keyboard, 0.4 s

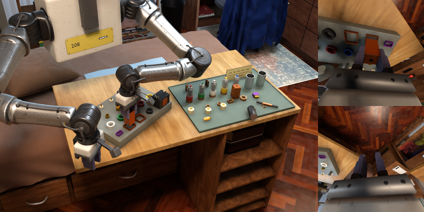R -200 849 781, 0 100 0, -35 0 -94, 25. L -108 927 1119, -1 100 1, -63 0 -78, 31. Base. Camera 1829, 1 62 78, 100 -1 0

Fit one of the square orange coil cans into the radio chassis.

L> a1 f14 s1 x31
